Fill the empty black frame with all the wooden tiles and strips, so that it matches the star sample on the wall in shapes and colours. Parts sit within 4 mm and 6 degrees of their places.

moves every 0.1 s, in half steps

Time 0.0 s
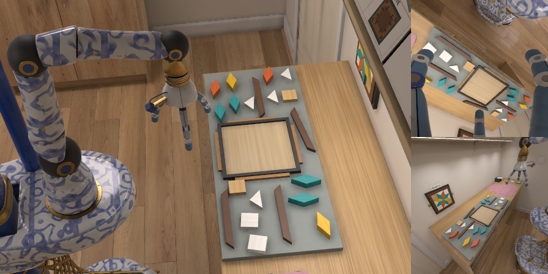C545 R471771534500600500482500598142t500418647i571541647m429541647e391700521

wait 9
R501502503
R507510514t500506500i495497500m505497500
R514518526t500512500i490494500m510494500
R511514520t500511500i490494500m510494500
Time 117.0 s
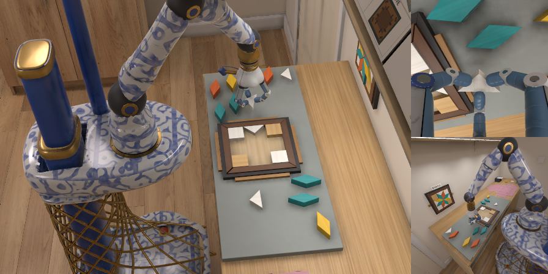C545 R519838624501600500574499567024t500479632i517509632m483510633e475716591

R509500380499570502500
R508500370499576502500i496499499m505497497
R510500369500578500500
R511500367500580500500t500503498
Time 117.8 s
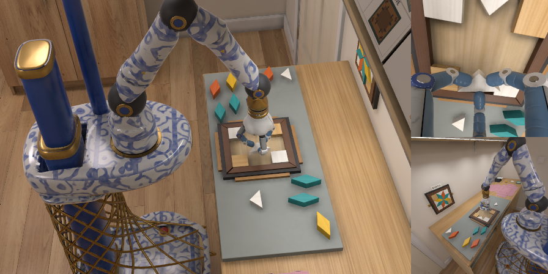C545 R522840572501600500594499466024t500479632i517509633m483510633e472712574

R503514442497534501500
R503512468497518501500
hold
R501500498500502500500
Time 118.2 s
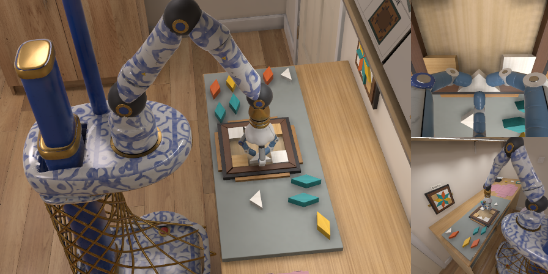C545 R522842566500600499590500456024t500479632i517509633m483510633e474714572

hold
R500500500
R499502502498498499500
R499504504496498499500
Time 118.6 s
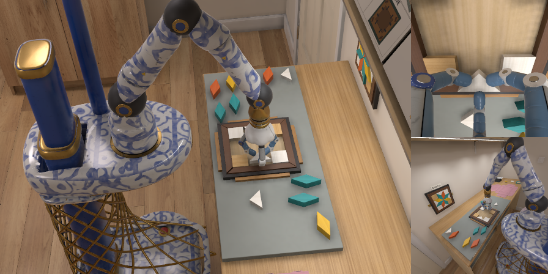C545 R522843566500600499590499456024t500479632i517509633m483510633e474714572

R501506506496498499500
R501508503
R499508502m506497496
R500508500
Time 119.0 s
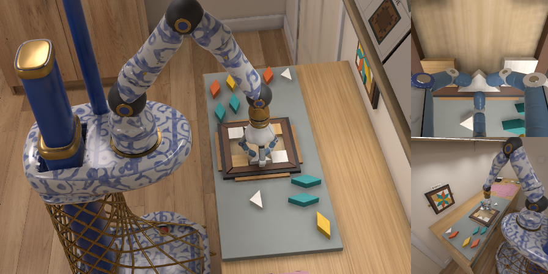C545 R522844567500600497590498456024t500479632i517509633m483510633e475715574

R500510500
R501510498
R499510497
R499508497
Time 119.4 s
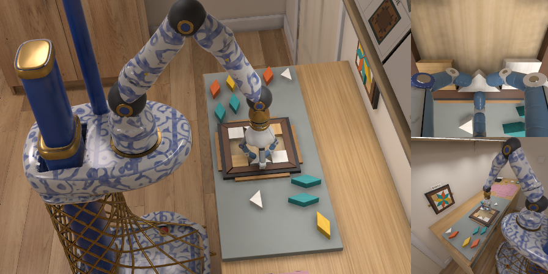C545 R522846566500600497590498456024t500479632i517509633m483510633e477716573

R499506497
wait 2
R500500500
hold
Rt500501499i498500499m503498498
Rt500501500i499500500m501500500
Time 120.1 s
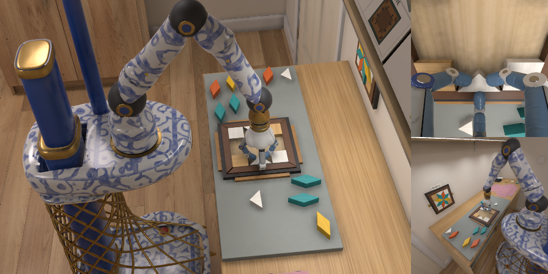C545 R522847566501600497590498456024t500479632i517509633m483510633e478716573

Rt500499500i501501500m499501500
R500498500t500498500i502501500m498501500
R500494500t500497500i503501500m497501500
R499486502t500496500i505503500m495502500
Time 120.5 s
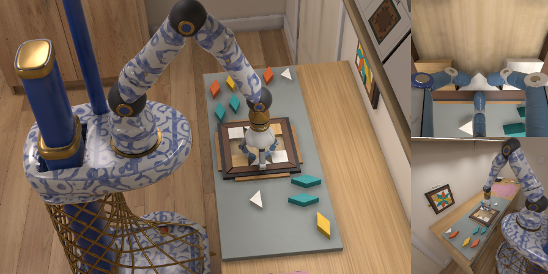C545 R522847566501600497590498456028t500477632i519510633m481511633e477716573

R499480494500502500500
R497478483500508500500
R495482461500516500500i501501500m499501500
R491490436500526500500
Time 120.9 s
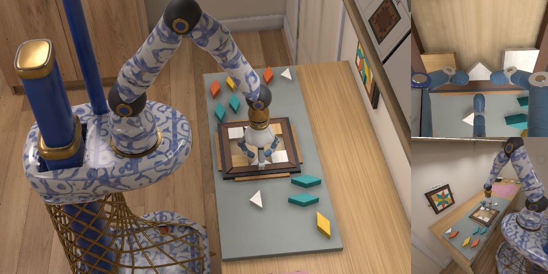C545 R522843563501600497587498451035t500474632i523513633m477513633e474714572

R486498411503536499500
R484502395503544499500
R484508392502544501500
R485514401502540501500
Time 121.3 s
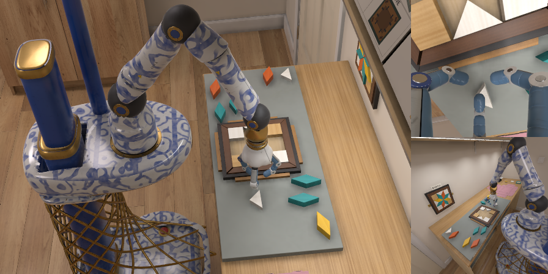C545 R519843545500600499572499431036t500474632i523513633m477513633e474715563

R488516422500532500500e507516454
R492516448500522500500e505514467
R495510472500512500500
hold
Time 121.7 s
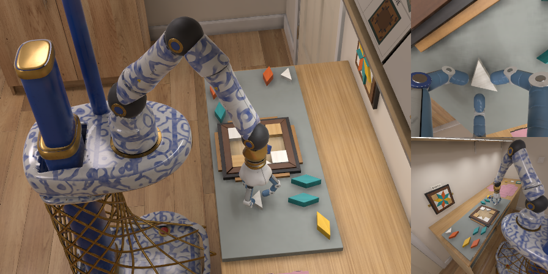C545 R516846531499600500557500418036t500474632i523513633m477513633e475718556

hold
R500500500498500499500
hold
hold
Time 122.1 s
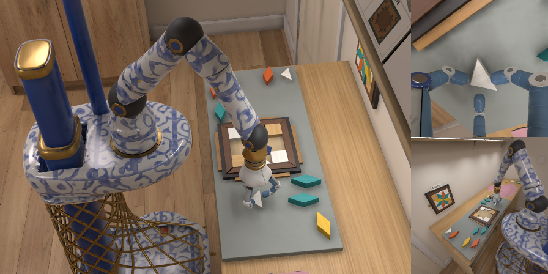C545 R516846530500600499556500417036t500474632i523513633m477513633e475718556

R500504500
R501510498
R501514498500502500500
R500512500
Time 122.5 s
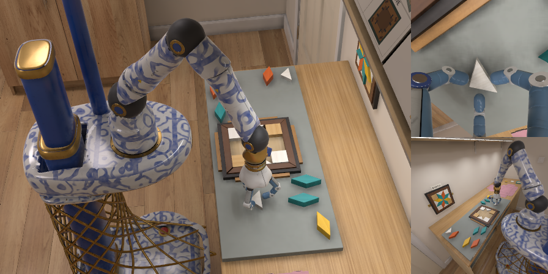C545 R516848530500600499556499417036t500474632i523513633m477513633e477719556

R499508502
hold
hold
hold
R501498498t500505501i495498500m505497500
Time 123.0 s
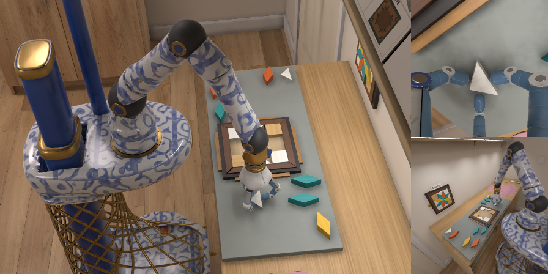C545 R516849530500600499555499417036t500474632i523513633m477513633e477719555

R501498498500498500500
Rt500505500i495497500
Rt500504500i495497500m505497500
Ri495497500m505497500
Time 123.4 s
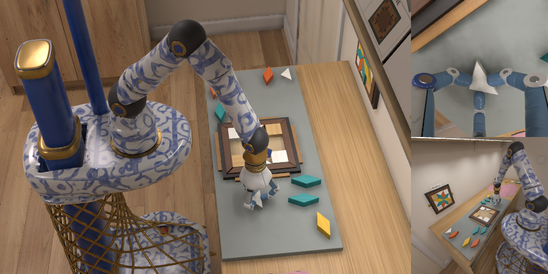C545 R517849530500600499556499417024t500480633i517510633m482510633e477719555

Rt500498499i499499499m501500499
Rt500501498i496498497m504498497
Ri494497496m505498496
Ri495498497
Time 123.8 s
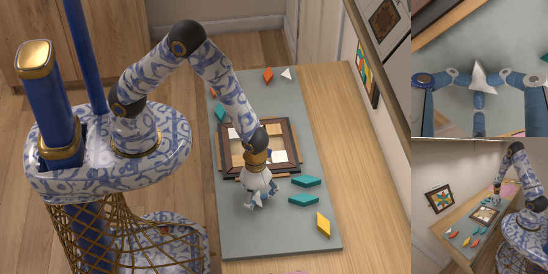C545 R516849530500600499556499417024t500479632i517509633m482509633e477719555

R500490500
R499478502
R502464511t500503498
R510458524t500501499i496498498m504499498
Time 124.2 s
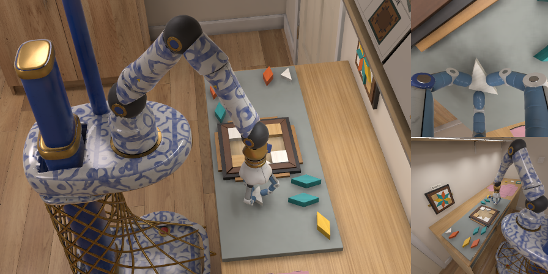C545 R517844531500600499556499417024t500479632i517509633m483509633e475717557

R521462548502500501500
R528470570
R534484589
R540494602
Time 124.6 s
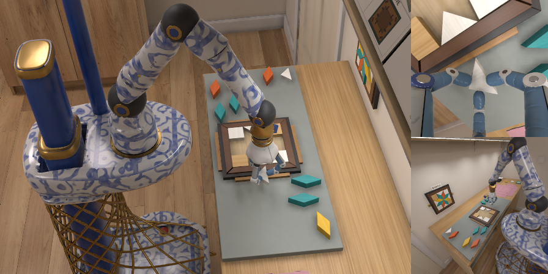C545 R523838547500600500556500417024t500479632i517509633m483509633e473714565

R541500603t500502499
R542500606
R540502605i495498497m504498497
R540504605
